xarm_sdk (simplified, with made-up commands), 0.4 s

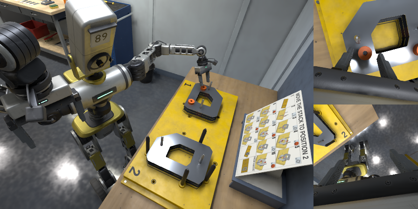R 332 -229 466, 0 0 -100, 0 -100 0, 110. L 223 654 107, 41 -3 -91, -7 -100 0, 57. Base. Camera 675 -241 814, -50 50 -70, 68 73 4
right.set_servo_cartesian([331.8, -229.4, 465.5, -180.0, 0.0, -0.1])
right.set_gripper_position(850)
left.set_servo_cartesian([223.2, 654.0, 107.0, -179.7, -24.1, -4.2])
left.set_gripper_position(440)
base.move(0.0, 0.0, 0.0)

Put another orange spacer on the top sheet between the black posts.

right.set_servo_cartesian([331.6, -229.3, 465.5, -180.0, 0.0, -0.1])
left.set_servo_cartesian([223.2, 653.6, 70.2, -179.7, -24.2, -4.2])
